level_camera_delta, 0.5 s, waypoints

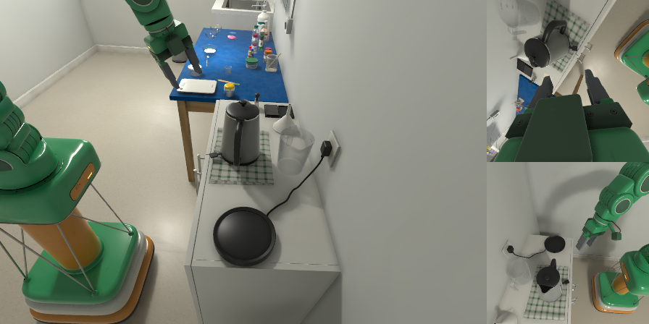R -141 282 638, 30 94 17, -74 34 -59, 65. Camera 641, 4 68 73, 100 -5 0

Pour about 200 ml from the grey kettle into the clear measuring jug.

R558604482461455479488
